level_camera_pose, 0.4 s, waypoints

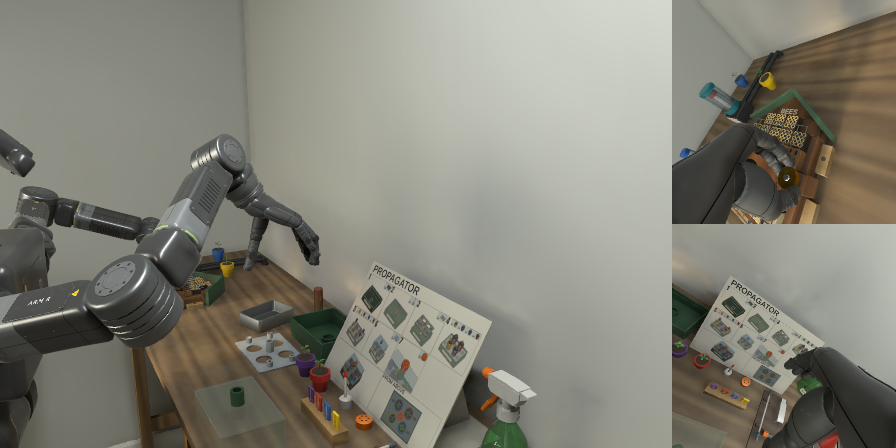R -107 331 1022, 0 100 0, 93 0 37, 96, tips 15 -12 123, 21 106 124, 4 106 125, -13 107 122, -28 104 102. L -501 630 1705, -1 100 -1, -23 -1 -97, 19, tips 16 -29 124, 24 -63 126, 6 -62 125, -10 -40 63, -21 -39 56. Base. Camera 713, 0 25 97, 100 1 0
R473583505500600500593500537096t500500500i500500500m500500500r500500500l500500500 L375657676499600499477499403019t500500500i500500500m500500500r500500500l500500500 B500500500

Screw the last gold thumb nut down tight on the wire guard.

L374658676499600499423499436004t500481494i498511496m500508497r500500496l500500497
